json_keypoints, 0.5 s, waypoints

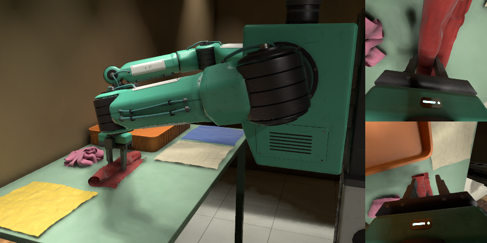R 663 -301 124, -42 -1 -91, -91 -2 42, 50. L 658 -149 15, -1 1 -100, -100 -1 1, 43. Base. Camera -11 852 489, 37 -89 -26, -92 -38 -1
{"right": {"points": [712.8, -300.0, 233.6, 694.6, -300.1, 110.0, 631.1, -301.4, 139.0]}, "left": {"points": [660.0, -150.0, 135.1, 626.8, -149.7, 15.6, 689.9, -149.1, 14.7]}, "base": [0.0, 0.0, 0.000]}

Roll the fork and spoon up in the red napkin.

{"right": {"points": [713.0, -299.4, 233.9, 694.9, -300.0, 110.2, 631.4, -301.2, 139.2]}, "left": {"points": [658.6, -149.8, 134.4, 630.9, -150.2, 14.4, 686.6, -149.3, 14.5]}, "base": [0.0, -0.2, 0.000]}
